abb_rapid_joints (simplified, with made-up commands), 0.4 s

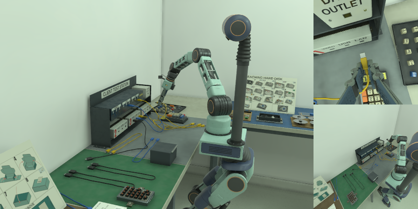R joints 56 43 9 74 14 51 -58, 520 -454 927, 37 1 -93, 2 -100 -1, 13. Torso joints 295. Base. Camera -173 1665 1536, 31 -91 -27, -95 -33 2
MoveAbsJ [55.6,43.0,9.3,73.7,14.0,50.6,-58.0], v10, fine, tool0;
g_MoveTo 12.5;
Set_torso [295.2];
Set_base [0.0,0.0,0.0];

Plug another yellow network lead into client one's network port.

MoveAbsJ [54.0,47.3,9.2,72.4,13.9,47.1,-57.6], v150, fine, tool0;
g_MoveTo 0.0;
Set_base [-0.1,0.0,0.0];
